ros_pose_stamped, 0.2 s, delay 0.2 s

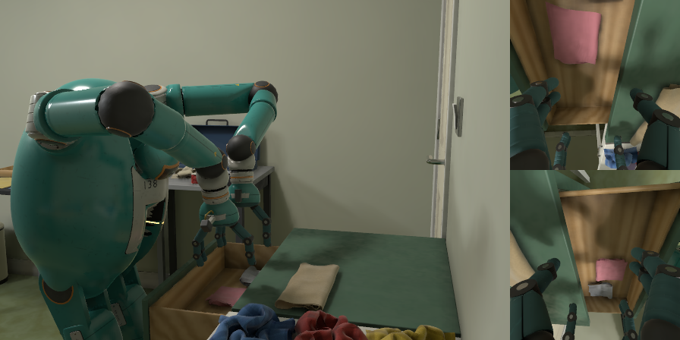R 362 -107 874, 7 18 -98, -100 0 -7, 104, tips 0 -61 146, 12 60 147, -12 60 147. L 363 36 873, 7 -15 -99, 100 0 8, 104, tips 0 62 146, 12 -60 147, -12 -60 147. Base. Camera 770 -1284 1299, -27 95 -17, 96 27 -1
right_pose: {position: {x: 0.3624, y: -0.1071, z: 0.8736}, orientation: {x: -0.705, y: 0.703, z: 0.038, w: 0.091}}
right_gripper: {position: 0.1039}
right_thumb: {thumb_x: 0.0000, thumb_y: -0.0612, thumb_z: 0.1458}
right_index: {index_x: 0.0115, index_y: 0.0597, index_z: 0.1469}
right_middle: {middle_x: -0.0115, middle_y: 0.0599, middle_z: 0.1468}
left_pose: {position: {x: 0.3625, y: 0.0362, z: 0.8728}, orientation: {x: 0.707, y: 0.702, z: -0.027, w: 0.081}}
left_gripper: {position: 0.1044}
left_thumb: {thumb_x: 0.0000, thumb_y: 0.0615, thumb_z: 0.1458}
left_index: {index_x: 0.0115, index_y: -0.0600, index_z: 0.1466}
left_middle: {middle_x: -0.0115, middle_y: -0.0601, middle_z: 0.1467}
base: {forward: 0.0000, left: 0.0000, turn_left: 0.000}

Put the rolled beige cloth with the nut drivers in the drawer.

right_pose: {position: {x: 0.4022, y: -0.1163, z: 0.8885}, orientation: {x: -0.705, y: 0.706, z: 0.018, w: 0.061}}
right_gripper: {position: 0.1054}
right_thumb: {thumb_x: 0.0000, thumb_y: -0.0622, thumb_z: 0.1457}
right_index: {index_x: 0.0115, index_y: 0.0605, index_z: 0.1468}
right_middle: {middle_x: -0.0115, middle_y: 0.0607, middle_z: 0.1467}
left_pose: {position: {x: 0.3998, y: 0.0116, z: 0.8877}, orientation: {x: 0.707, y: 0.705, z: -0.011, w: 0.060}}
left_gripper: {position: 0.1061}
left_thumb: {thumb_x: 0.0000, thumb_y: 0.0623, thumb_z: 0.1456}
left_index: {index_x: 0.0115, index_y: -0.0609, index_z: 0.1467}
left_middle: {middle_x: -0.0115, middle_y: -0.0612, middle_z: 0.1468}
